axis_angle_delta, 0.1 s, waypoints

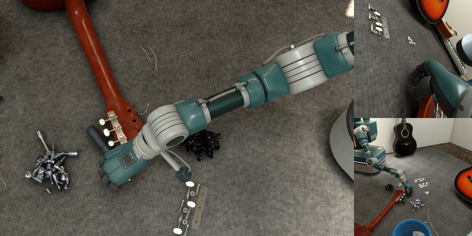R 657 -393 17, 1 -14 -99, 100 -6 2, 17, tips 14 31 124, 21 63 125, 4 63 126, -13 63 122, -28 66 109. Camera 823 -86 1004, -34 -33 -88, -80 60 8

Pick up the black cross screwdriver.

position: 0.0 2.2 -0.2; rotation: -0.43 0.90 -0.03 0.6; gripper: 1.8; thumb: 0.2 -0.1 0.0; index: 0.0 0.0 0.0; middle: 0.0 0.0 0.0; ring: 0.0 -0.1 0.0; little: 0.0 0.0 0.0
